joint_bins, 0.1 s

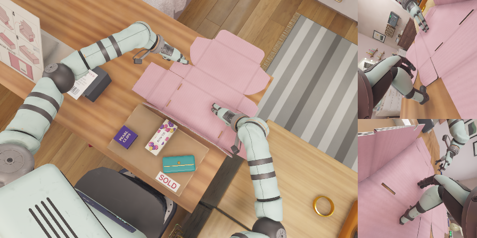R joints 50 46 -42 90 95 -66 -28, 547 -143 12, 26 -2 -97, 17 98 2, 81, tips 13 -11 103, 18 90 104, 4 90 105. L joints 64 36 -49 58 116 -60 -51, 638 117 24, 25 -13 -96, -20 96 -18, 31, tips 13 -9 91, 13 -69 92, 5 -37 63. Torso joints 260. Base. Camera 227 -119 976, 23 11 -97, 53 -85 2

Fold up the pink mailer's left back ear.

128 128 128 127 128 128 127 234 128 129 128 128 128 128 128 128 128 127 125 129 124 128 129 125 97 128 128 128 128 128 128 128 128 128 128 128 128 128
